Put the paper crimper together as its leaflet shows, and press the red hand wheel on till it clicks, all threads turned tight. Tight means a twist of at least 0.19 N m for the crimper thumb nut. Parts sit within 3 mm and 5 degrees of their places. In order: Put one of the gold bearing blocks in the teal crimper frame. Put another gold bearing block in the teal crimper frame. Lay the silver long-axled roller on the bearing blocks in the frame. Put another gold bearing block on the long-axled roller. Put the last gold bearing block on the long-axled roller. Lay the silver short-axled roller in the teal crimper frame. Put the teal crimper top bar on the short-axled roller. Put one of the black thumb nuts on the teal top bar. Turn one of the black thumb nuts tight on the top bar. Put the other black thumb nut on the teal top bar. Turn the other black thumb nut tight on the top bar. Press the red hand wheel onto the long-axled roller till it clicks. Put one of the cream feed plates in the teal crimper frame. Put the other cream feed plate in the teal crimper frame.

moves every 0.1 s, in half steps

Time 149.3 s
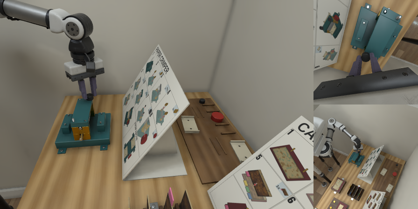C535 R444594391500600499422499437025e355521393

R498500504502610500500
R498500504502610500500
R498500504502610498500
R498500504502610498500
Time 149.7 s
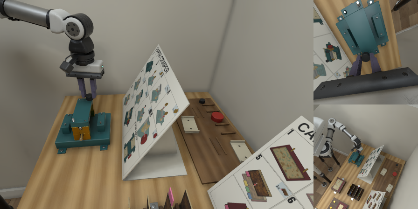C535 R444594391500600499400500510025e355521394

R497500506502610498500e496508498
R500500504502610498500
R500500504500610498500
R500500504500606498500
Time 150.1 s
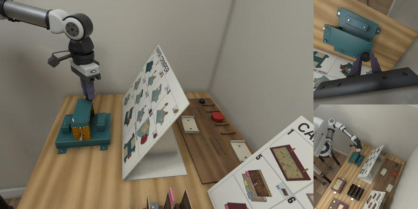C535 R444594391499600500436500577025e355522394

R500500504500594498500
R500500504500576498500
R500500504500544500500
R500500504500516500500
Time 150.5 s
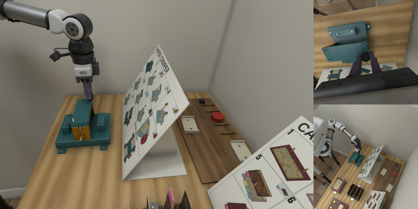C535 R444594391500600500475500597025e354523393

hold
hold
R500500500500500500500
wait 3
R500500502500496500511
R500500504500490500500
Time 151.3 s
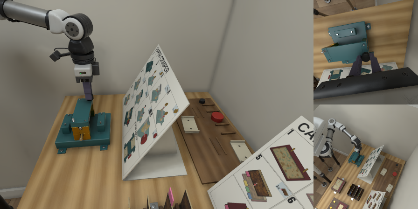C535 R444594391500600500475500597025e354523393

R500500504500470500500
R500500504500446500500
R500500504500420500500
R500500500500402500500
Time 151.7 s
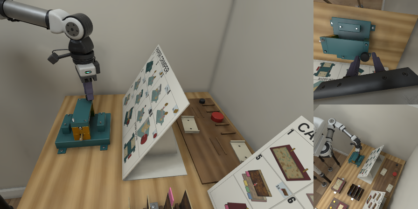C535 R443594392500600500444500583036e354522393

R500500498500392500500
R500500498500390502500
R500500500500390502500
R500500500500390500500e500500500
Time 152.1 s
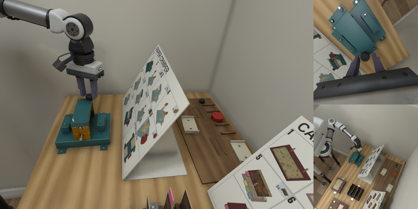C535 R443594392499600500402499520036e355520393

R500500500500390500500
R500500500500390500500
R500500500500390500500
R500500500500390500500
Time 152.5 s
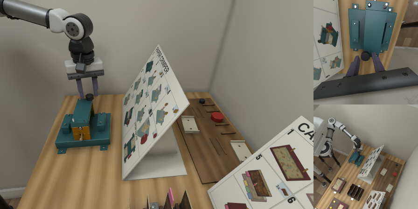C535 R444594392500600500416500446036e355519393

R500500500498390500500
R500500500500390500500
R500500500500390500500
R500500500500392500500
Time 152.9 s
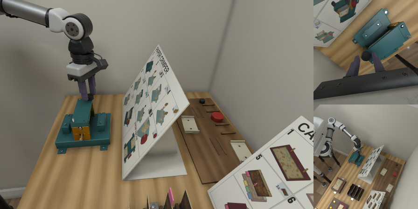C535 R444594392500600500479500402036e355517393

R500500500500390500500
R500500500500390500500
R500500500500390500500
R500500500500390500500
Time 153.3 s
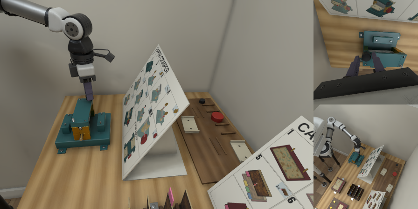C535 R443594392500600500553500415036e355515393

R500500500500390500500
R500500500498390500500
R500500500498390502500e502494500
R500500500500390502500
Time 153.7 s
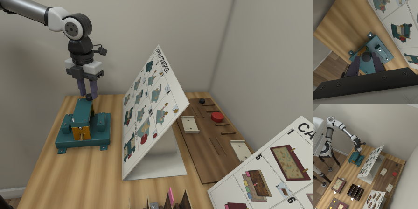C535 R443594392501600500597499477036e356513392

R502500500500392502500
R500500500500392500500
R500500500500390500500
R498500500500392500500
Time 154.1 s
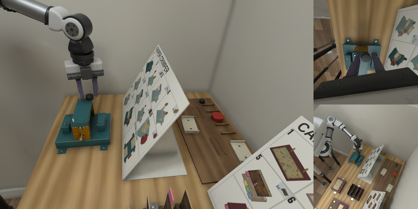C535 R444594392500600500586500552036e357510392

R500500500500406500500
R500500500500424500478e502494498
R500500500500458502500
R500500500500492500500
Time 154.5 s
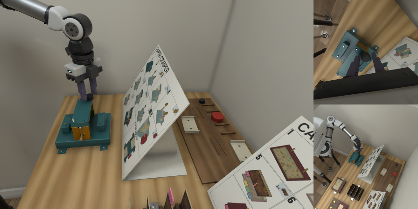C535 R444594392500600500547500588036e357508392

R500500500500526500500
R500500500500552500500
R500500502500580500500
R500500500500600500500
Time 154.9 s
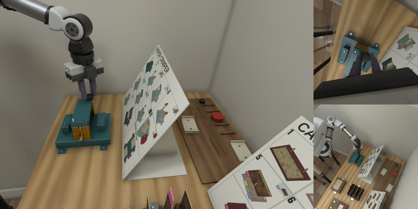C535 R444594392500600500574500568025e357509392

R500500500500608500500e494520503
R500500500500610498500
R500500500500610498500
R498500500500610498500
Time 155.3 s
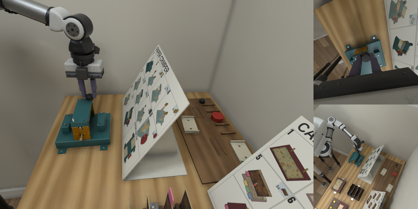C535 R444594392500600500600500497025e356513393

R498500500500610498500
R498500500500610498500
R498500500500610498500
R498500500500610500500
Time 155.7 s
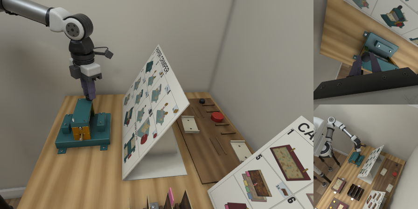C535 R444594392500600500569500428025e356514393

R496500500500610500500e494514499
R496500502500610500500
R496500502500610500500
R496500502500610500500
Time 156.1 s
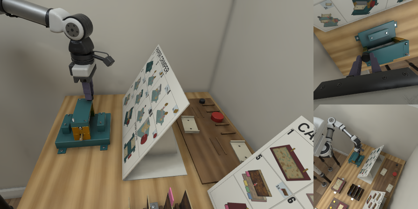C535 R444594392501600500498500400025e355517393

R496500502500610500500
R496500503500610500500
R496500503502608502500e498510502
R496500503502608500500
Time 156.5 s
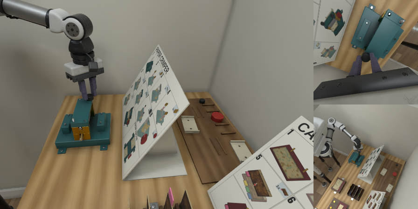C535 R444594391500600499429500430025e355519393

R496500503502610500500
R497500506502610500500
R497500506502610500500
R497500506502610498500
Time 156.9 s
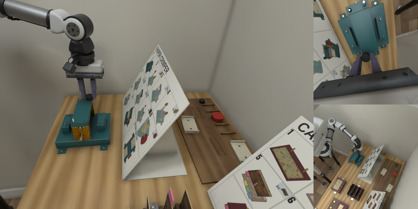C535 R444594391499600499400499500025e355520393

R497500506502610498500
R499500506502610498500
R499500506502610498500
R499498506502606498500
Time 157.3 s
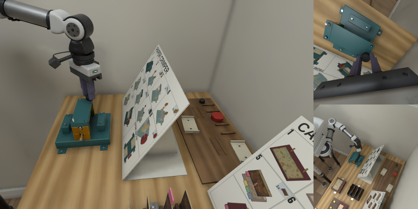C535 R444594391499600499429500570025e355521394

R500498504502594498500
R500498504500576498500
R500498504500544498500
hold
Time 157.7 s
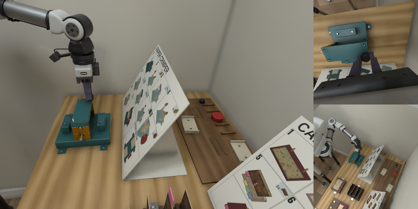C535 R443594391499600500475500597025e354522393

R502498504500502500500
hold
hold
R500500500500500500500
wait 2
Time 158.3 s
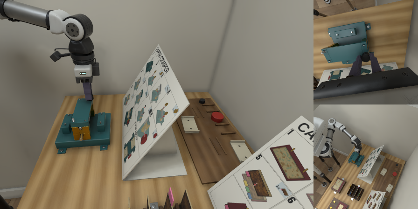C535 R443594391499600500476500597025e355522394

hold
R500500502500496500511
R502500504500490498500
R502498504500470498500
R502498504500446500500
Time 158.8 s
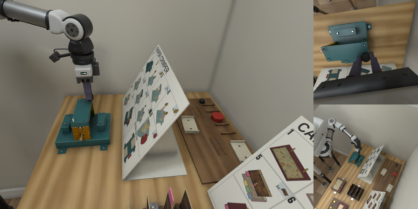C535 R443594391500600500468500595026e354522393

R500500502500420500500
R500500500500402500500
R500500500500392500500
R500500500500390500500
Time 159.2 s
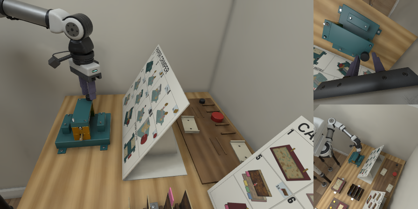C535 R444594392500600500417500556036e355520393

R500502498500390500500
R500500498500390502500
R500500500498390502500e502496500
R500500502500390500500
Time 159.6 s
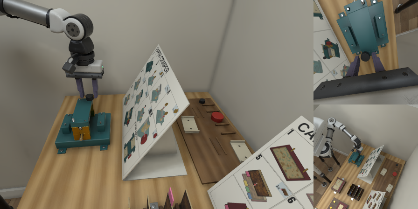C535 R444594392499600500402499482036e355518393

R500500500500390500500
R500498498500390500500
R500500500500390500500
R500500500500390500500
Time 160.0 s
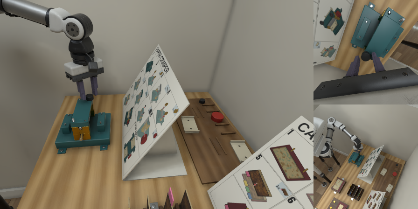C535 R444594392500600500443500418036e356516393

R500500500500390500500e500496500
R500500500500390500500
R500500500500390500500
R500500500500390500500
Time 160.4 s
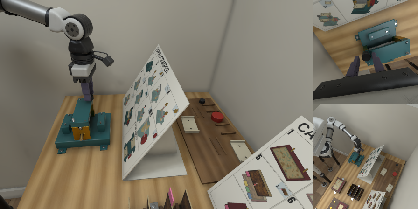C535 R444594392500600500517500401036e356514393

R500500500500390500500
R500500500500390500500
R500500500500392500500
R500500500500392500500
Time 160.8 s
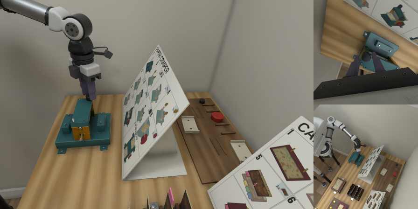C535 R444594392500600500581500442036e356511392

R500500500500390500500
R500500500500390500500
R500500500498390500500
R500500500498390500500
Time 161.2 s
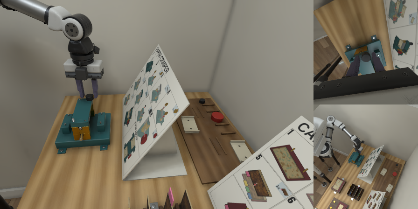C535 R444594392501600500599499515036e357508392

R500500500500390502500
R500500500500392502500
R500500500500406500500e504488497
R500500500500424500478
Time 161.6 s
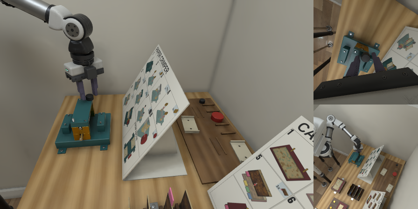C535 R444594392500600501563500578036e359505391

R500500500500458500500
R500500500500492500500
R500500500500526500500
R500500500500554500500
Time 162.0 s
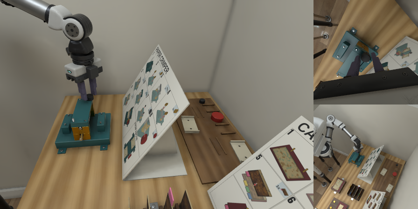C535 R444594392500600501553499585026e359504391

R500500500500580500500
R500500500500598500500e491524505
R500500500500608500500
R500500500500610498500
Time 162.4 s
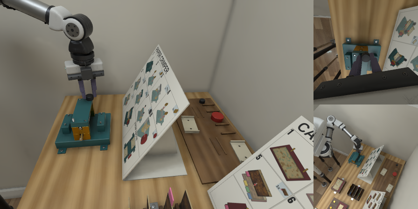C535 R444594392500600500593500536025e358508392

R500500500500610498500
R498500500500610498500
R498500500500610498500
R498500500500610498500
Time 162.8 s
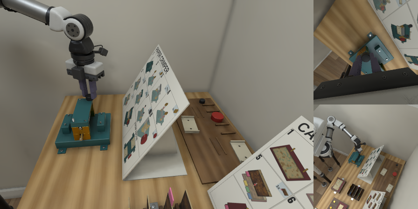C535 R444594392500600500591500460025e357511392

R498500500500610498500
R498500500500610500500
R496500500500610500500e492520501
R496500502500610500500
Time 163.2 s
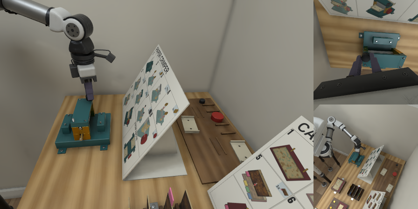C535 R444594392500600500537500407025e356514393

R496500502500610500500
R496500502500610500500
R496500502500610500500
R496500503500610500500
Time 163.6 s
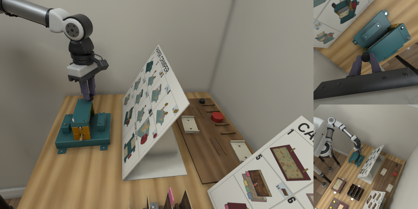C535 R444594391501600500460500408025e355516393

R496500503502608500500
R496500503502608500500e498510500
R496500503502610500500
R497500506502610500500
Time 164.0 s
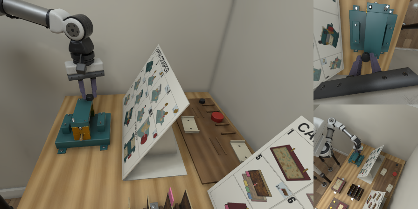C535 R444594391500600499407500462025e355518393

R497500506502610500500
R497500506502610498500
R497500506502610498500
R499500506502610498500e494510499
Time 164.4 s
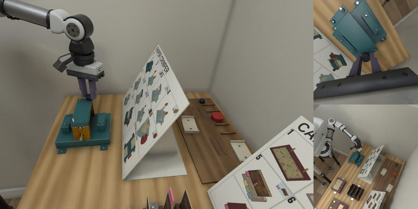C535 R444594391499600499408500538025e355519393

R499500506502610498500
R499500506502606498500
R500500504502594498500
R500500504500576498500
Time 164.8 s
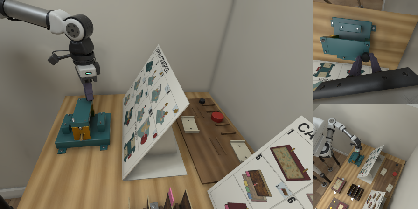C535 R443594391499600500457500590025e355521393

R502500504500544498500
hold
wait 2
R500500500500500500500
hold
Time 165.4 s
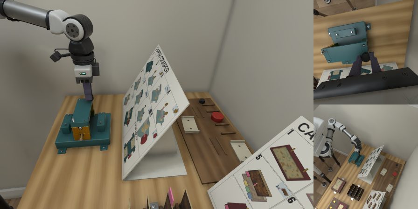C535 R443594391499600500476500597025e355521393

hold
hold
R500500502500496500511
R502500504500490500500
R502500504500470500500
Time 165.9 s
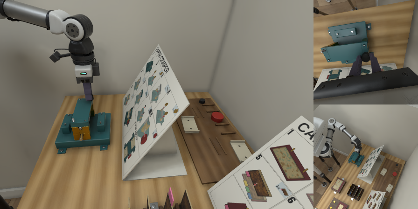C535 R443594391499600500472500596025e355521393

R502500504500448500500
R500500502500422500500
R500500498500404500500
R500498498500394500500
